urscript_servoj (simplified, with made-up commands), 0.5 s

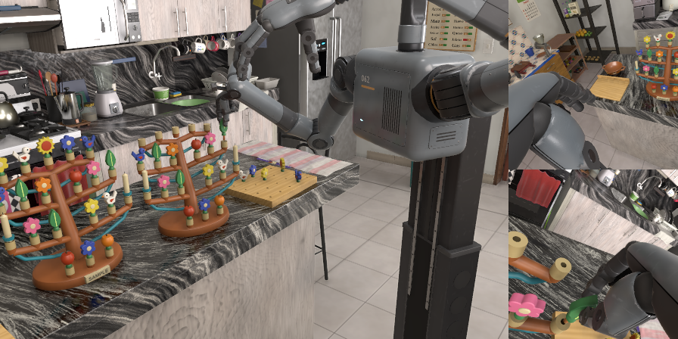R joints -4 34 27 121 -4 -112 62, 362 -592 329, 3 -7 -100, 4 -100 7, 0, tips 16 34 124, 24 58 125, 6 44 68, -13 41 60. L joints 78 100 -40 106 119 -73 27, 530 278 641, -2 -34 -94, -96 26 -7, 96, tips 17 13 122, 29 -106 123, 6 -107 125, -18 -107 121. Torso joints 885. Base. Camera 836 969 743, -33 -88 -35, -93 36 -3
right: servoj([-0.0643, 0.5947, 0.4708, 2.1140, -0.0619, -1.9602, 1.0766])
right: rq_move(254)
right: set_thumb([0.016, 0.034, 0.124])
right: set_index([0.024, 0.058, 0.125])
right: set_middle([0.006, 0.044, 0.068])
right: set_ring([-0.013, 0.041, 0.060])
left: servoj([1.3643, 1.7431, -0.6951, 1.8508, 2.0813, -1.2822, 0.4710])
left: rq_move(0)
left: set_thumb([0.017, 0.013, 0.122])
left: set_index([0.029, -0.106, 0.123])
left: set_middle([0.006, -0.107, 0.125])
left: set_ring([-0.018, -0.107, 0.121])
set_torso([0.885])
set_base([0.000, 0.000, 0.0000])

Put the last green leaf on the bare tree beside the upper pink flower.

right: servoj([-0.0802, 0.5775, 0.4632, 2.1094, -0.0720, -1.9344, 1.0849])
right: rq_move(255)
right: set_thumb([0.018, 0.040, 0.122])
right: set_index([0.024, 0.051, 0.123])
right: set_middle([0.006, 0.044, 0.067])
right: set_ring([-0.013, 0.042, 0.060])
set_base([0.000, 0.000, 0.0005])
